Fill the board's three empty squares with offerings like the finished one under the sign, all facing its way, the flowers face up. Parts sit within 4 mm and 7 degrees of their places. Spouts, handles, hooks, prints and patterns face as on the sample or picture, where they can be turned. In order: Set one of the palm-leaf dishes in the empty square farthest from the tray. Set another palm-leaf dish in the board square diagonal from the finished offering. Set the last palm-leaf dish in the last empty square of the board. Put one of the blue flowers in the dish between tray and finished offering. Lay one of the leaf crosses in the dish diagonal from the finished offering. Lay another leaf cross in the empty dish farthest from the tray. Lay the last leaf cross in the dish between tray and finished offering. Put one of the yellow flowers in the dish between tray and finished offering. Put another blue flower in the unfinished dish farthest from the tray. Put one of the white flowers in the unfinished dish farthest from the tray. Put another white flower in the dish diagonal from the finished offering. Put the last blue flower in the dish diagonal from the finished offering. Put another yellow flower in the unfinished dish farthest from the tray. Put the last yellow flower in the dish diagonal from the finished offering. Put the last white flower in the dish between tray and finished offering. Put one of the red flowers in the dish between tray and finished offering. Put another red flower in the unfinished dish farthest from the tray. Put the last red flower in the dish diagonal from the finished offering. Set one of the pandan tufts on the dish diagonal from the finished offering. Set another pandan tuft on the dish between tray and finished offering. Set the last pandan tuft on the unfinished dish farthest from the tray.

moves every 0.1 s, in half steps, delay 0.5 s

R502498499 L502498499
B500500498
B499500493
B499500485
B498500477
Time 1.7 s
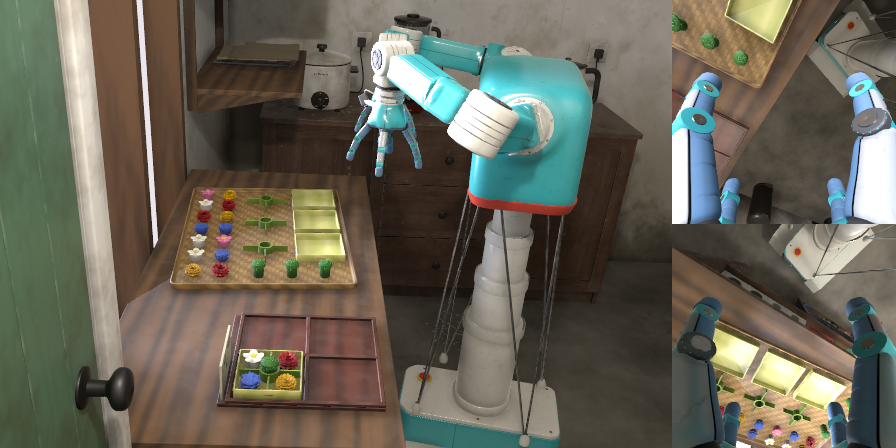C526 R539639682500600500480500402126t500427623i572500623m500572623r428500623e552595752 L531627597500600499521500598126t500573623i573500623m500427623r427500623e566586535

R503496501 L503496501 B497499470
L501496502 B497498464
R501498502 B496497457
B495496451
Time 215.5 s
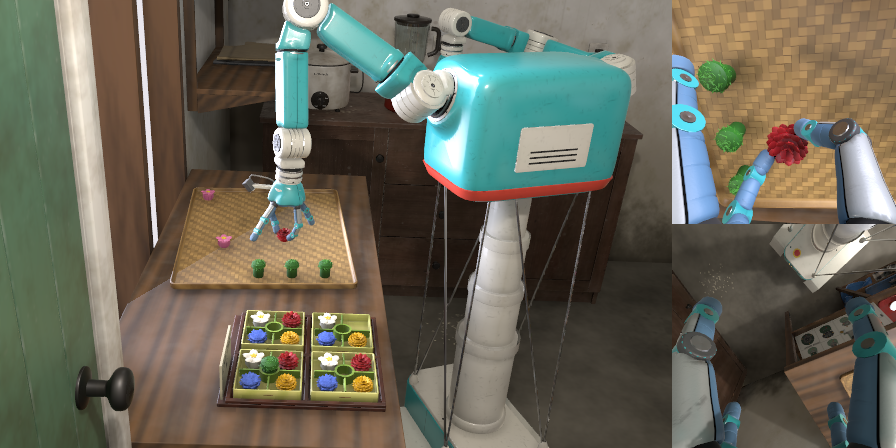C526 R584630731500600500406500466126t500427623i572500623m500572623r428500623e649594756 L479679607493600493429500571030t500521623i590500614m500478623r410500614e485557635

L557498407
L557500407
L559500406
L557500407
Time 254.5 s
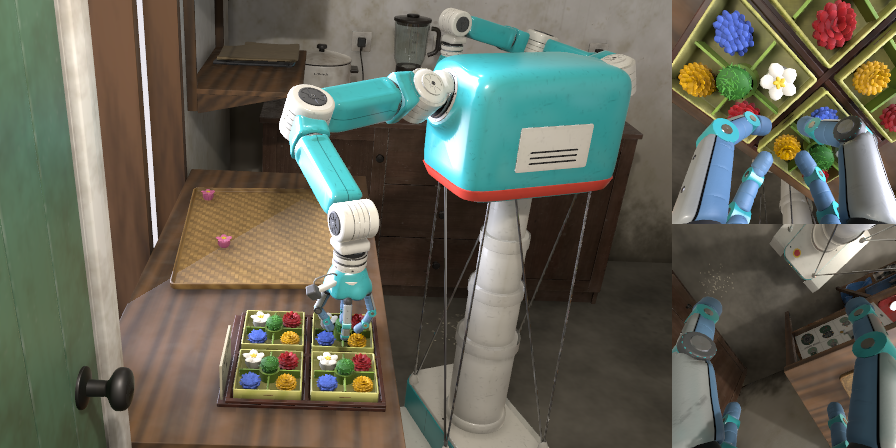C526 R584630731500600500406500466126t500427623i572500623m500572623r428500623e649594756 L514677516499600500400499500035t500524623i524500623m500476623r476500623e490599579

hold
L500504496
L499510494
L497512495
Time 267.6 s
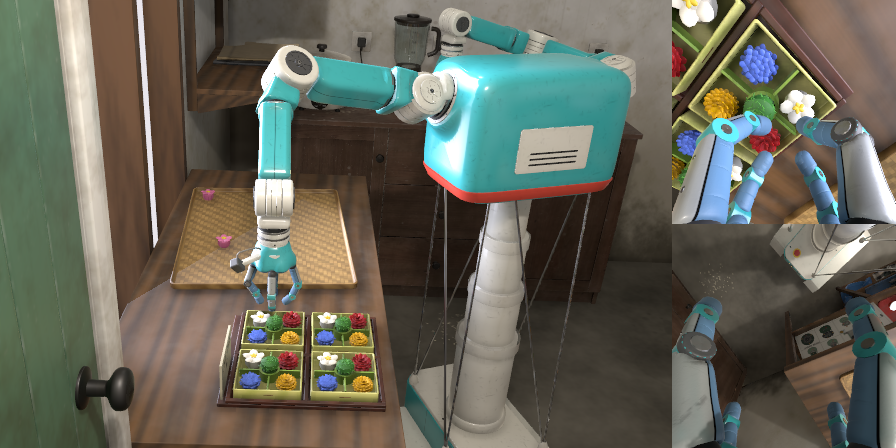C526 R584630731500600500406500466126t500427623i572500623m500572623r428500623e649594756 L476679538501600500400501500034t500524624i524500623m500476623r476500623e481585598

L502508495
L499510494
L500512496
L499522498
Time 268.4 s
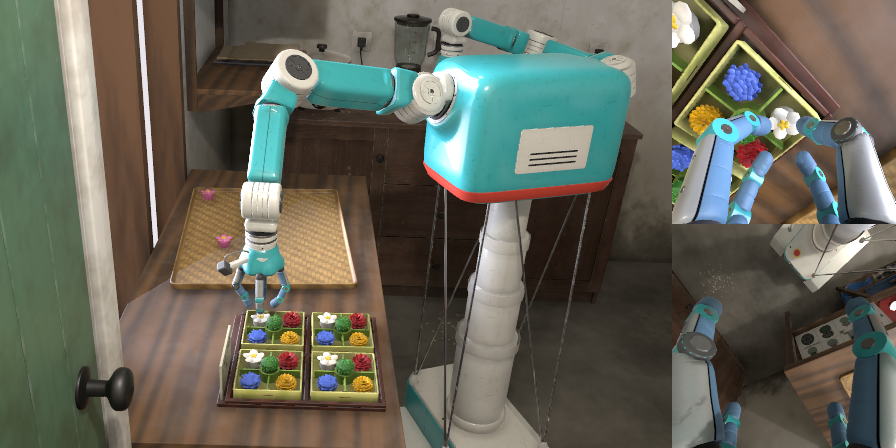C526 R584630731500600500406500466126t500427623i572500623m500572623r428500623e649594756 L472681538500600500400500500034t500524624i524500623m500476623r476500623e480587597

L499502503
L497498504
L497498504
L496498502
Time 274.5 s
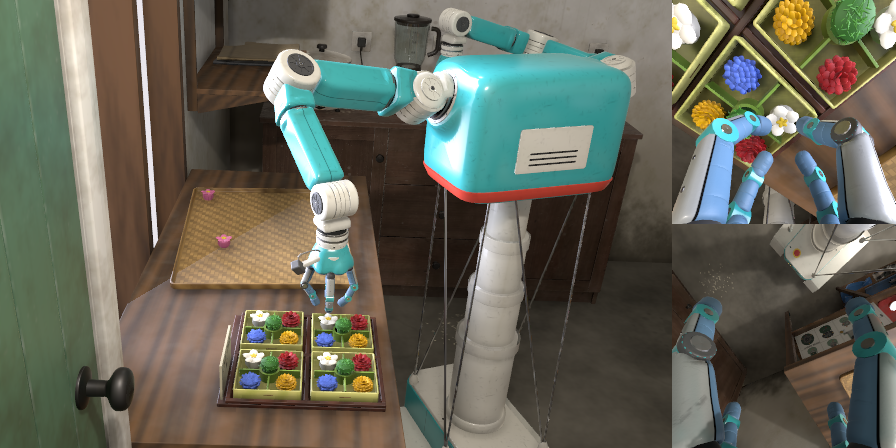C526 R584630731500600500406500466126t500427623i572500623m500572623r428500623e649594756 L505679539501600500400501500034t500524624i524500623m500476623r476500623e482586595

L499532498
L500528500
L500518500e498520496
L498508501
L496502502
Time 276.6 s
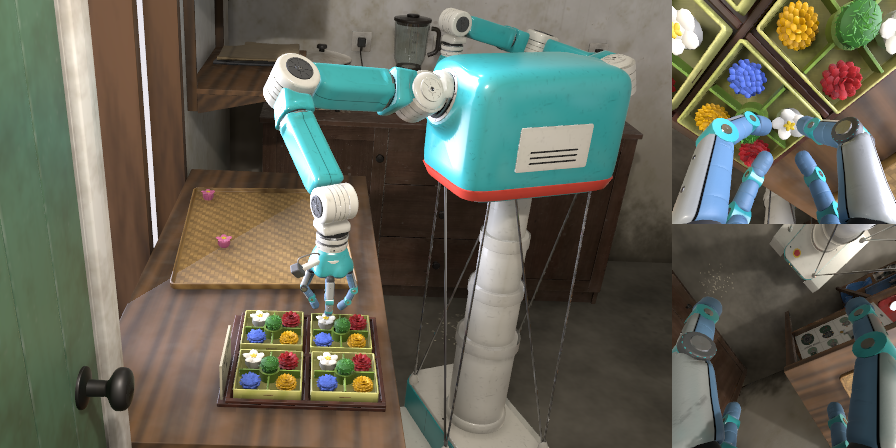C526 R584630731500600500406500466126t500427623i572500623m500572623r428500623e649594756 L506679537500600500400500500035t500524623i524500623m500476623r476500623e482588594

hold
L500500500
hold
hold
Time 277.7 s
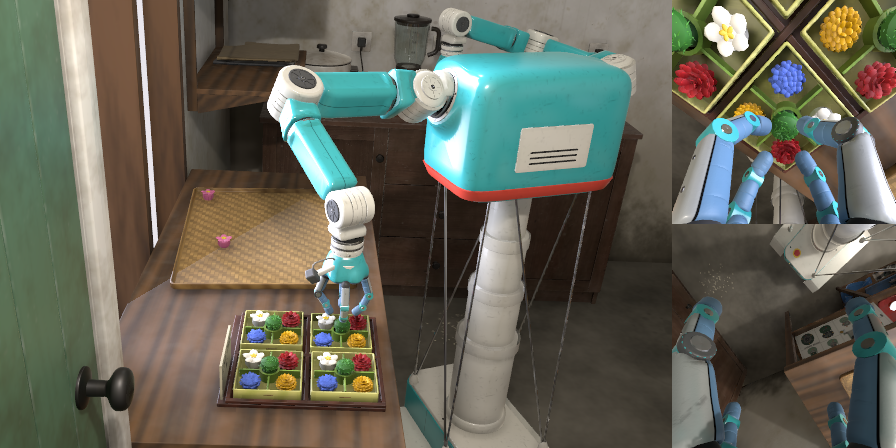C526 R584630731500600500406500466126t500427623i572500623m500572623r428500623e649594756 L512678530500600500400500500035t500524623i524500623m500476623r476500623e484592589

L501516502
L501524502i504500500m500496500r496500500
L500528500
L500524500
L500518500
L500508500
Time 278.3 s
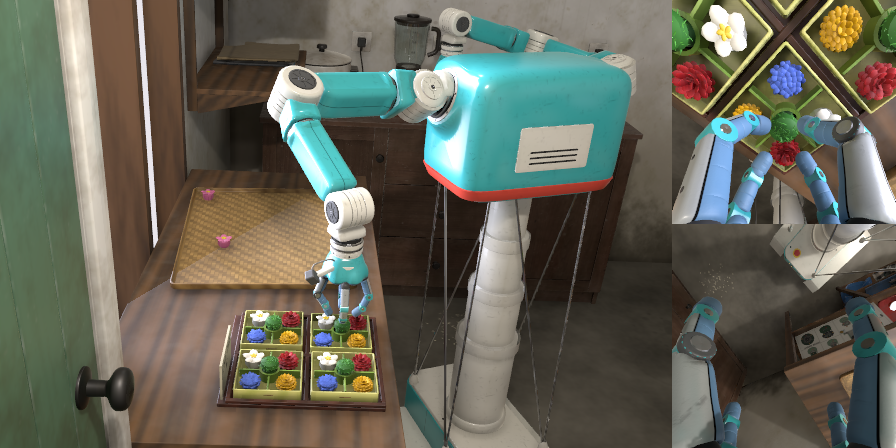C526 R584630731500600500406500466126t500427623i572500623m500572623r428500623e649594756 L512679531500600500400500500038t500526623i525500623m500475623r475500623e484593589

hold
hold
hold
hold
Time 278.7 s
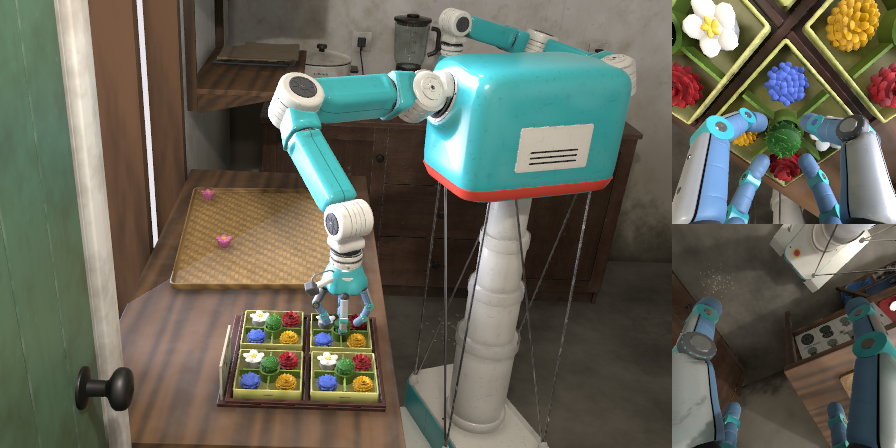C526 R584630731500600500406500466126t500427623i572500623m500572623r428500623e649594756 L512685531501600500400501500043t500528623i528500623m500472623r472500623e484596588

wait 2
Lt500494500i495500500m500505500r505500500
hold
Lt500494500r505500500
Lt500494500i495500500m500505500r506500500
Lt500494500i495500500m500505500r505500500
Lt500494500i495500500m500505500r506500500
Lt500499500i495500500m500500499r506500500
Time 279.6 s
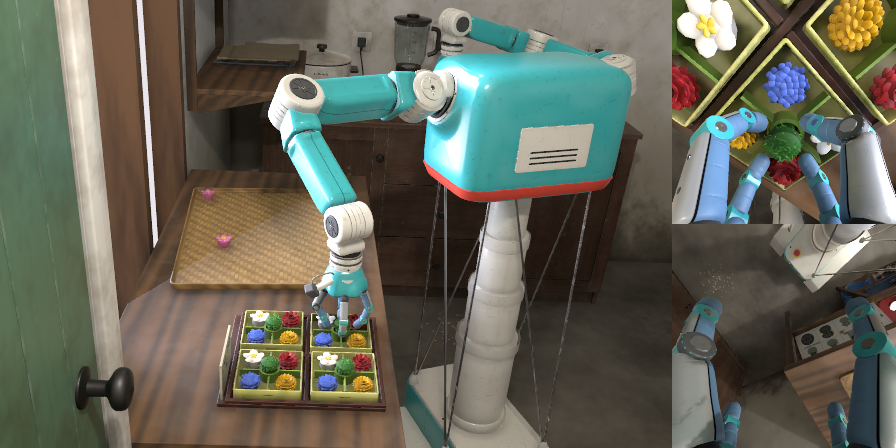C526 R584630731500600500406500466126t500427623i572500623m500572623r428500623e649594756 L512686531500600500400500500041t500527623i528500623m500472623r472500623e484596587

L502498499t500497499i498500499m500503499r503500499
Lt500496498i496500498m500505498r504500498
hold
L500498500
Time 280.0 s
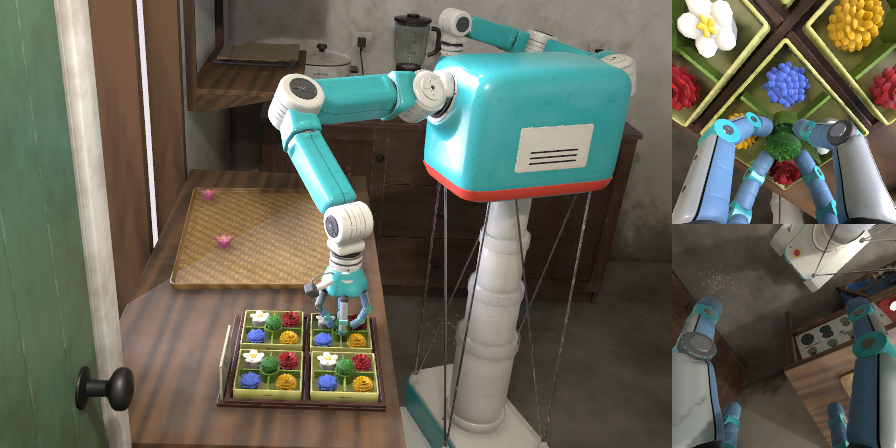C526 R584630731500600500406500466126t500427623i572500623m500572623r428500623e649594756 L512686531500600500400500500028t500519624i522500623m500478623r479500624e484596587

L500496500i497500499m500504499
L503494501
L504496503
L504498503
L504498503
L504498503
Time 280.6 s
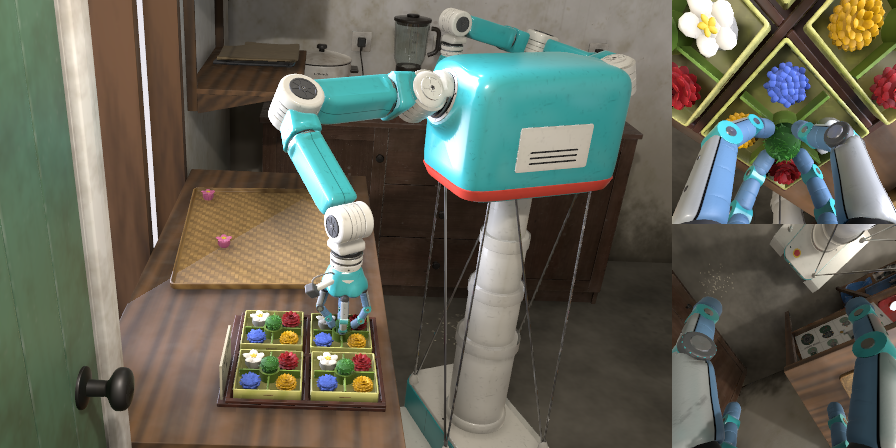C526 R584630731500600500406500466126t500427623i572500623m500572623r428500623e649594756 L512686531500600500400500500027t500518624i520500623m500478623r480500624e484596587

hold
hold
hold
hold
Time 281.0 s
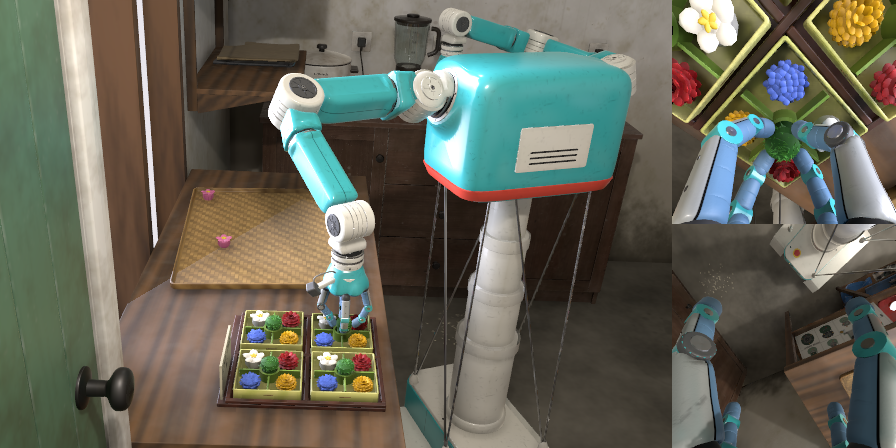C526 R584630731500600500406500466126t500427623i572500623m500572623r428500623e649594756 L513685531500600500400500500027t500518624i520500623m500478623r480500624e484596588

L503498501
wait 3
L496498497
L494498497
L496500497
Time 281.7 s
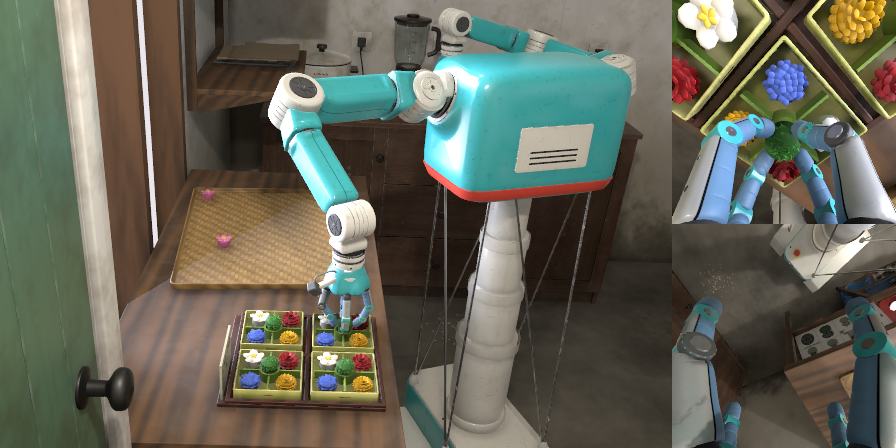C526 R584630731500600500406500466126t500427623i572500623m500572623r428500623e649594756 L513685532500600500400500500027t500518624i520500623m500478623r480500624e484596588

hold
hold
hold
L497498499
hold
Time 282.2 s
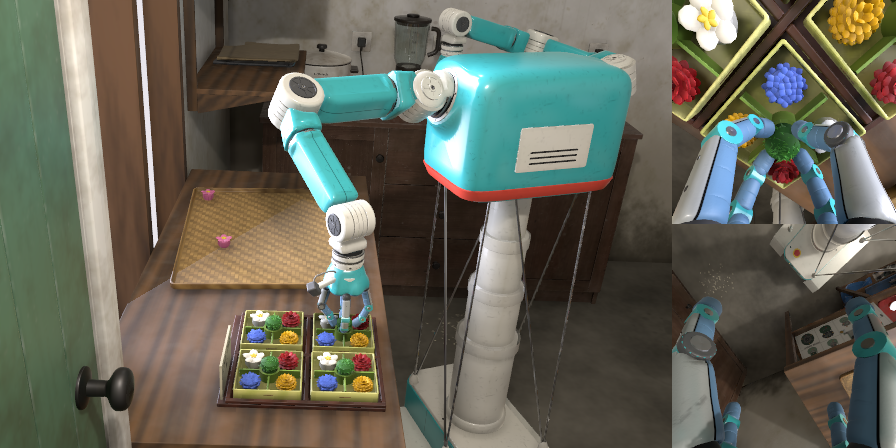C526 R584630731500600500406500466126t500427623i572500623m500572623r428500623e649594756 L513685532500600500400500500027t500518624i520500623m500478623r480500624e484596588

L496498500
hold
hold
hold
Li497499499r505499498
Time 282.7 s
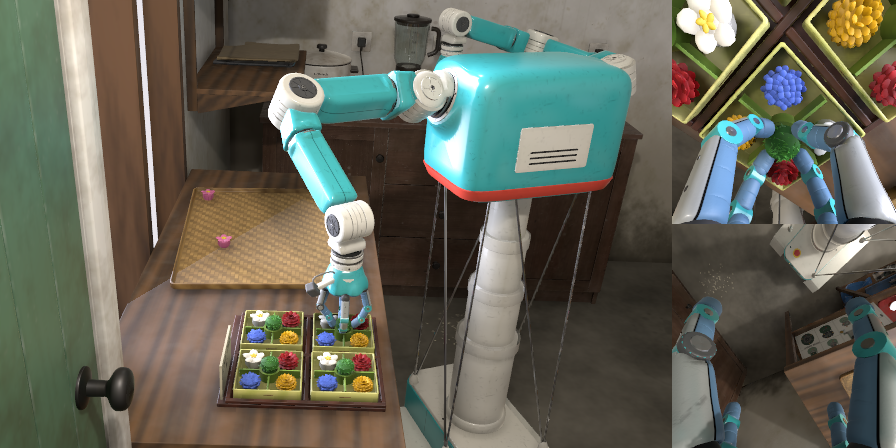C526 R584630731500600500406500466126t500427623i572500623m500572623r428500623e649594756 L512685531500600500400500500027t500518624i520500623m500478623r480500624e484596588

hold
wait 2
L499498498
L497498499
hold
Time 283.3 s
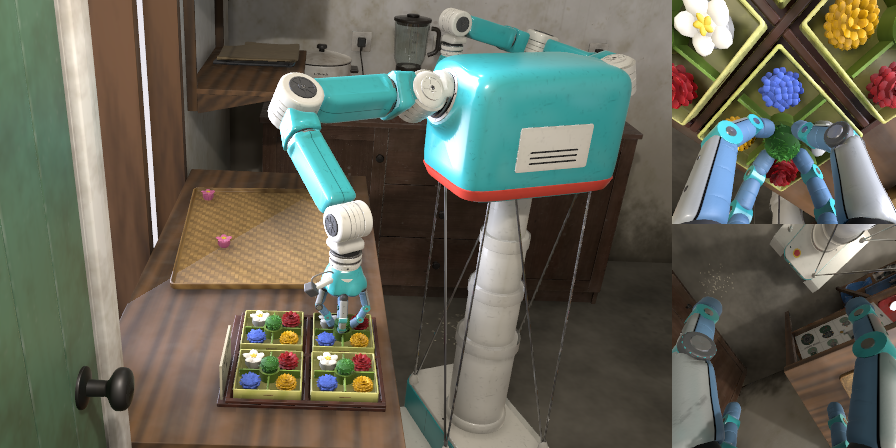C526 R584630731500600500406500466126t500427623i572500623m500572623r428500623e649594756 L512685531500600500400500500027t500518624i520500623m500478623r480500624e484596588

hold
hold
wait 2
Li496499498r504499498
hold
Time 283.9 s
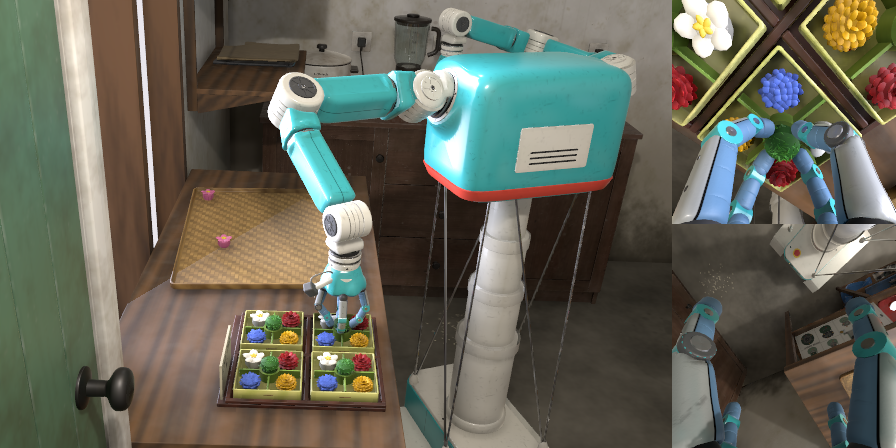C526 R584630731500600500406500466126t500427623i572500623m500572623r428500623e649594756 L511685531500600500400500500027t500518624i520500623m500478623r480500624e484596588

hold
hold
Lt500497499i497499499r504499499
Li497499499r504499499
Li497499499r504499499
Li497499499r505499498
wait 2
L499498498i496499499r504499499
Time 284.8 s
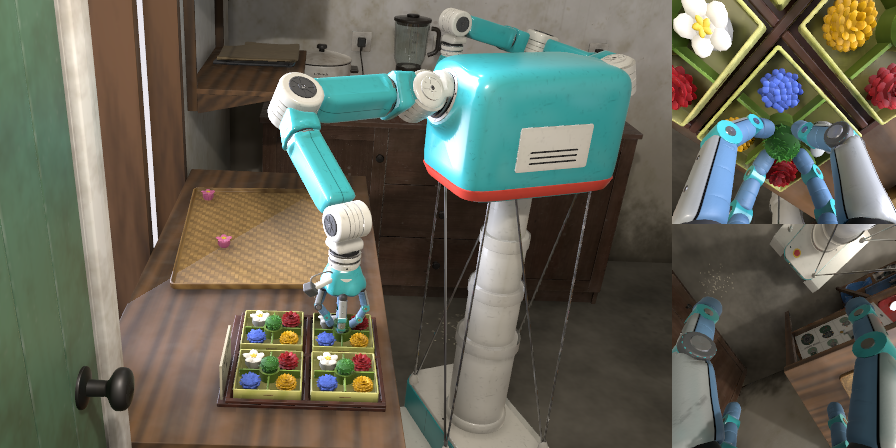C526 R584630731500600500406500466126t500427623i572500623m500572623r428500623e649594756 L511685531500600500400500500027t500518624i520500623m500478623r480500623e484596588

Li496499499r504499499
Li496499499r504499499
L500498500i497499499r504499498
L503498501i497499499r504499498
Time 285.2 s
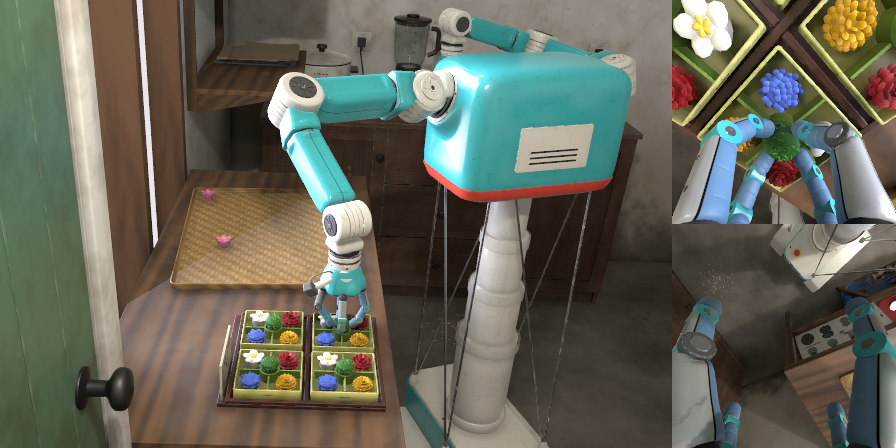C526 R584630731500600500406500466126t500427623i572500623m500572623r428500623e649594756 L511685531500600500400500500027t500518624i520500623m500478623r480500623e484596588

L503500501i497499499r504499498
Li496499498r504499498
L502498499i496499498r504499498
Li496499498r504499498
Li497499499r504499499
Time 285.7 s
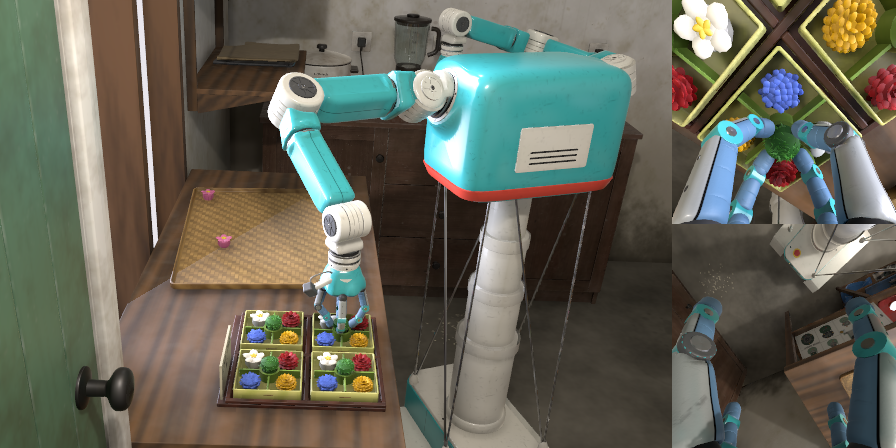C526 R584630731500600500406500466126t500427623i572500623m500572623r428500623e649594756 L511685531500600500400500500027t500518624i520500623m500478623r480500624e484596588

Lt500498499i498499499m500503499r503499499
Lt500499500i499500500m500501500r501500500
Lt500501500i501500500m500499500r499500500
Lt500502500i502500500m500498500r498500500
Lt500504500i503500500m500496500r496500500
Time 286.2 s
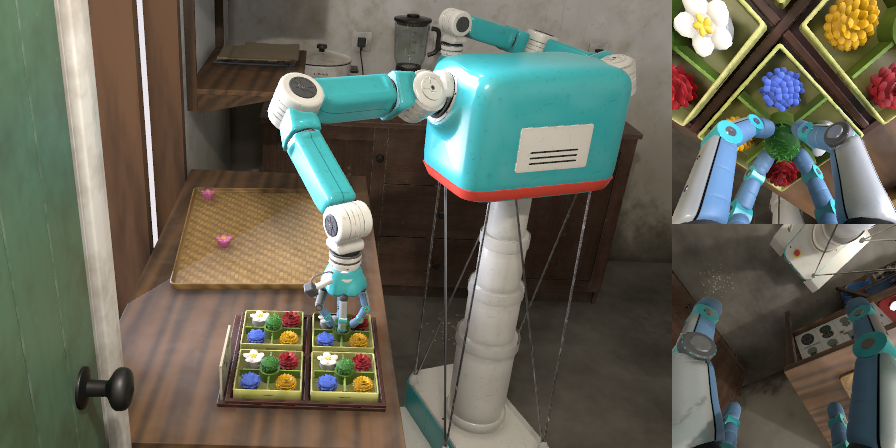C526 R584630731500600500406500466126t500427623i572500623m500572623r428500623e649594756 L512686531500600500400500500027t500518624i520500623m500478623r480500623e484596588

Lt500505500i505500500m500495500r495500500
Lt500510500i508500500m500492500r492500500
Lt500508499i506500500m500495500
Lt500505499
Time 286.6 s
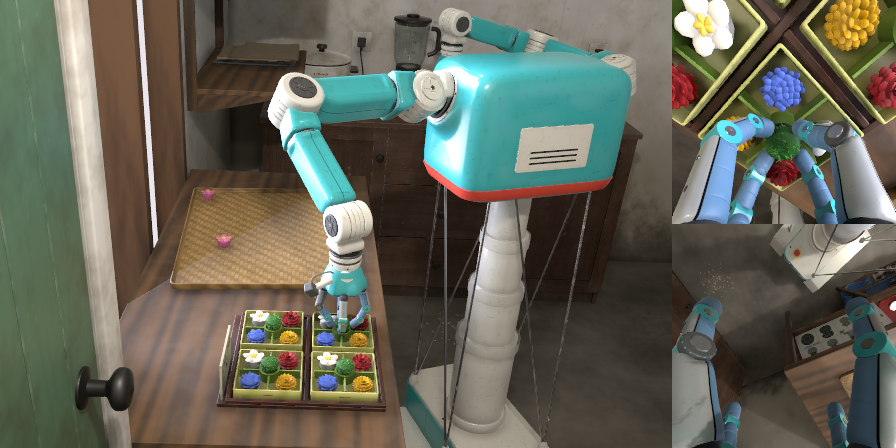C526 R584630731500600500406500466126t500427623i572500623m500572623r428500623e649594756 L512686531500600500400500500029t500519624i521500623m500477624r479500624e484596588

Li502500500
L500496500
L500478500
L500456500
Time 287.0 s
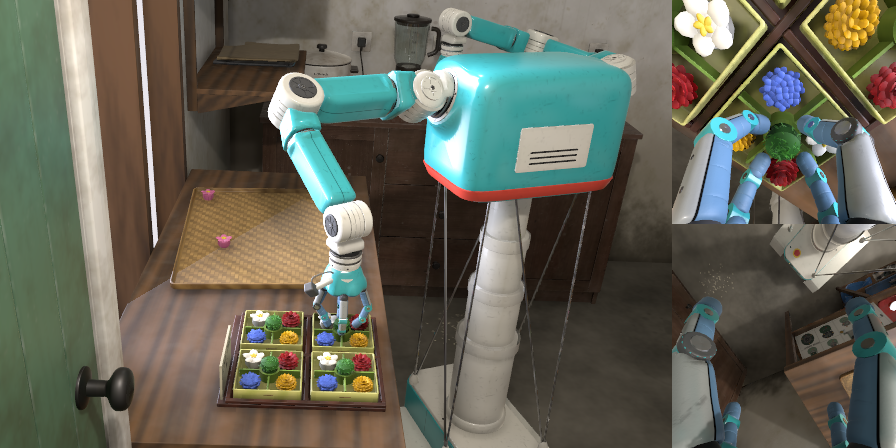C526 R584630731500600500406500466126t500427623i572500623m500572623r428500623e649594756 L512686531500600500400500500042t500527624i527500623m500472624r473500624e484596588

L501432502
L499416512
L498412535
L497418558
L494442582
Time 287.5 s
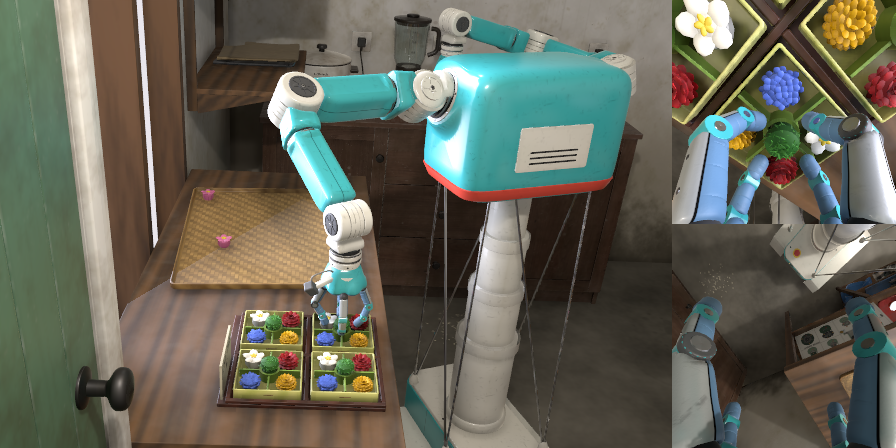C526 R584630731500600500406500466126t500427623i572500623m500572623r428500623e649594756 L511684531500600500400500500047t500530623i530500623m500470624r470500624e484595588

L494468596
L493486594
L494494580
L496498556
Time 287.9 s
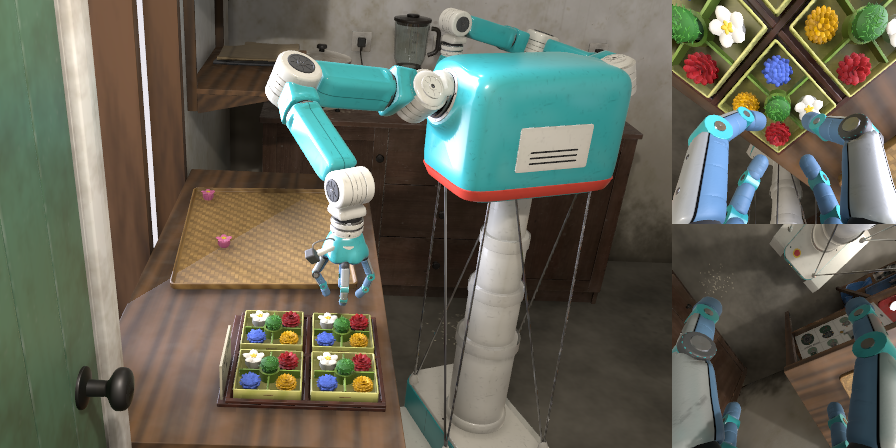C526 R584630731500600500406500466126t500427623i572500623m500572623r428500623e649594756 L511667535500600500400500500047t500530623i530500623m500470624r470500624e482584594

L497498538
L499498519
hold
hold
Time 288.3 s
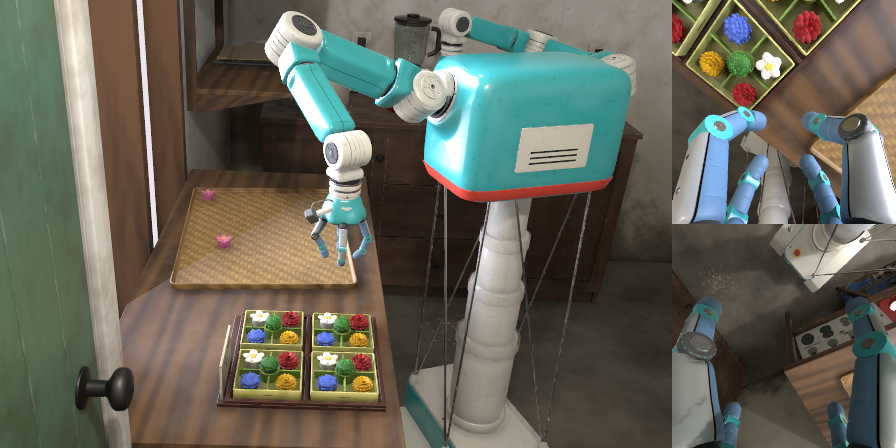C526 R584630731500600500406500466126t500427623i572500623m500572623r428500623e649594756 L510659555500600500400500500047t500530623i530500623m500470624r470500624e482568610

hold
hold
hold
hold
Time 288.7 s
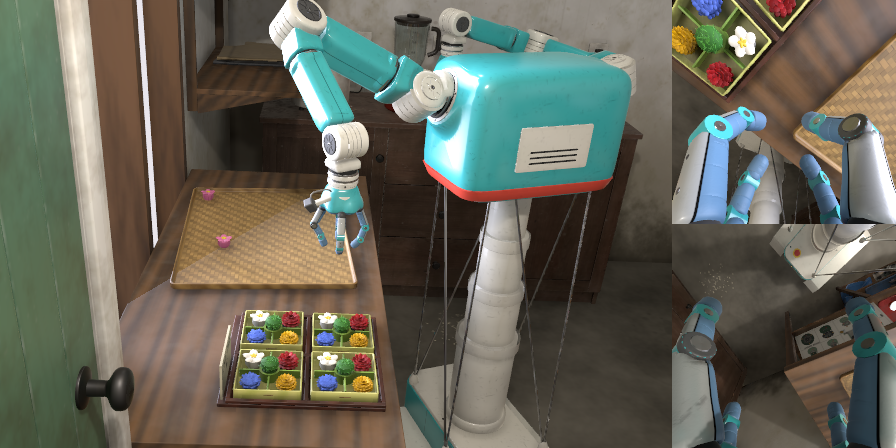C526 R584630731500600500406500466126t500427623i572500623m500572623r428500623e649594756 L509659564500600500400500500047t500530623i530500623m500470624r470500624e483563616

hold
hold
hold
hold
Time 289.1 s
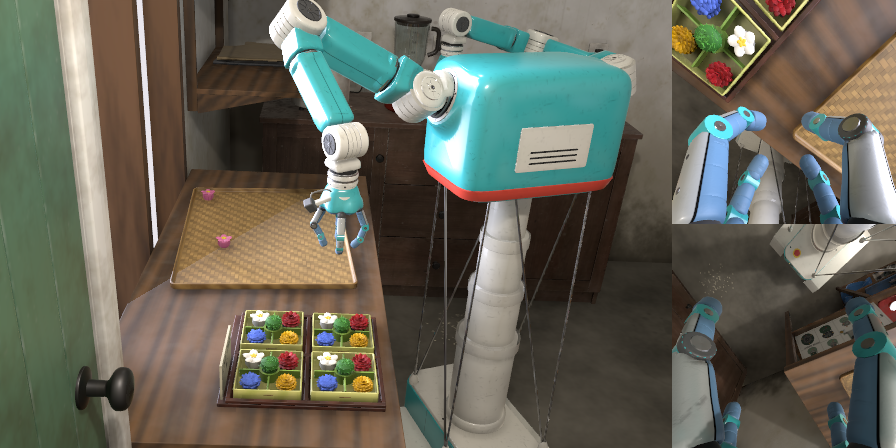C526 R584630731500600500406500466126t500427623i572500623m500572623r428500623e649594756 L509659564500600500400500500047t500530623i530500623m500470624r470500624e483563616

hold
hold
hold
hold
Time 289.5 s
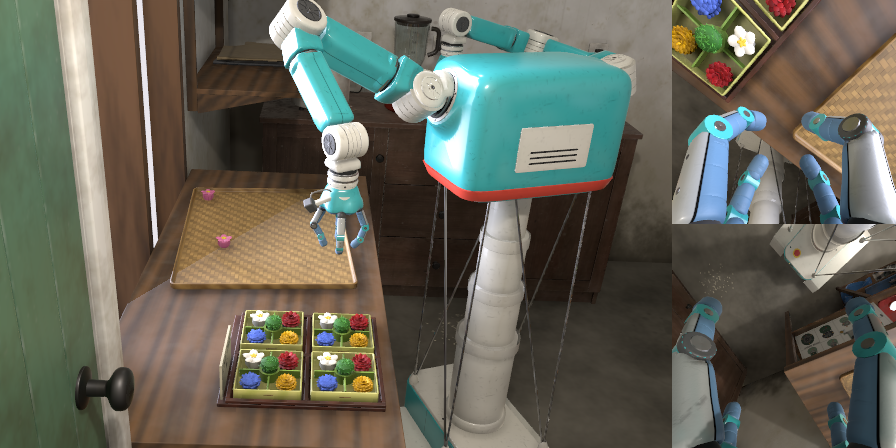C526 R584630731500600500406500466126t500427623i572500623m500572623r428500623e649594756 L509659564500600500400500500047t500530623i530500623m500470624r470500624e483563616

hold
hold
hold
hold
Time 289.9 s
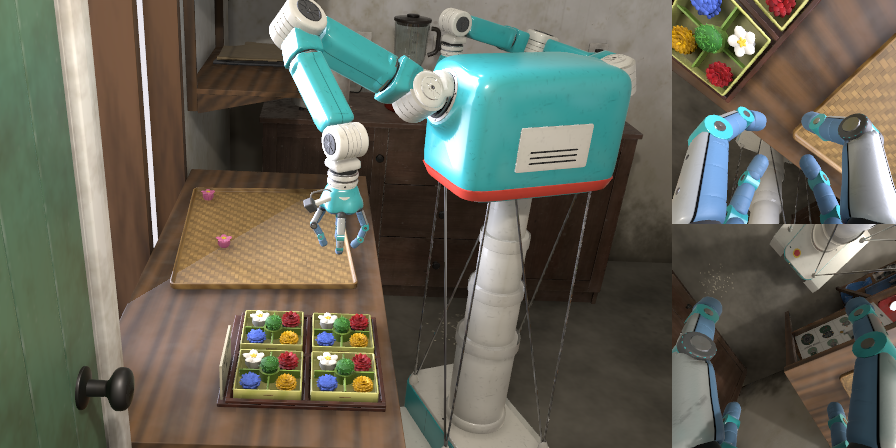C526 R584630731500600500406500466126t500427623i572500623m500572623r428500623e649594756 L509659564500600500400500500047t500530623i530500623m500470624r470500624e483563616

done
